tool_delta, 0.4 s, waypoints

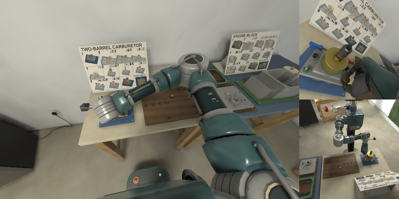R -137 466 284, 4 100 3, 8 -4 100, 10, tips 16 29 125, 15 63 126, 7 45 70, -10 41 63, -22 40 56. Base. Head -10 52. Camera 542, 0 79 61, 100 0 0

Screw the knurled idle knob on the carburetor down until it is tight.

R500500500500500500493t485505500i513494500m500500499r500500500l500500500 B500500500
